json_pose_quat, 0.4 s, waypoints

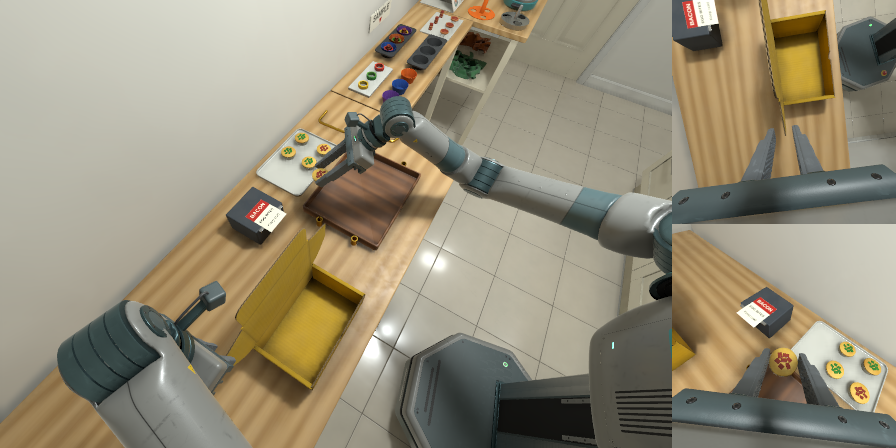R 796 -317 145, 62 26 -74, 39 -92 0, 49. L 787 191 234, -2 -10 -99, -98 20 0, 30. Base. Camera 595 195 810, 14 -49 -86, -94 -34 4
{"right": {"position": [0.796, -0.317, 0.145], "rotation": [0.069, -0.915, -0.186, -0.351], "gripper": 0.049}, "left": {"position": [0.787, 0.191, 0.234], "rotation": [0.040, 0.630, -0.774, 0.034], "gripper": 0.030}, "base": [0.000, 0.000, 0.000]}

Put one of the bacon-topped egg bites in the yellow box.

{"right": {"position": [0.680, -0.185, 0.216], "rotation": [0.059, -0.923, -0.156, -0.346], "gripper": 0.048}, "left": {"position": [0.788, 0.191, 0.234], "rotation": [0.039, 0.631, -0.774, 0.034]}}
